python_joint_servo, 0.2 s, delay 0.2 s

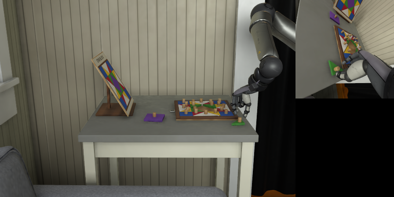R joints 128 20 61 137 -96 -86 146, 356 -33 42, 0 0 -100, 80 -60 0, 16, tips 13 20 104, 13 60 106, 5 37 62, -8 34 55. Torso joints 604. Base. Camera 363 1117 406, 27 -93 -27, -96 -27 -2
arm.servo_j([2.236, 0.354, 1.058, 2.383, -1.679, -1.501, 2.552])
arm.gripper.move(0.016)
arm.move_thumb(0.013, 0.020, 0.104)
arm.move_index(0.013, 0.060, 0.106)
arm.move_middle(0.005, 0.037, 0.062)
arm.move_ring(-0.008, 0.034, 0.055)
torso.move(0.604)
base.move(0.000, 0.000, 0.000)

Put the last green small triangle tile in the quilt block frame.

arm.servo_j([2.201, 0.326, 1.019, 2.373, -1.729, -1.480, 2.585])
arm.gripper.move(0.008)
arm.move_thumb(0.013, 0.024, 0.104)
arm.move_index(0.013, 0.053, 0.105)
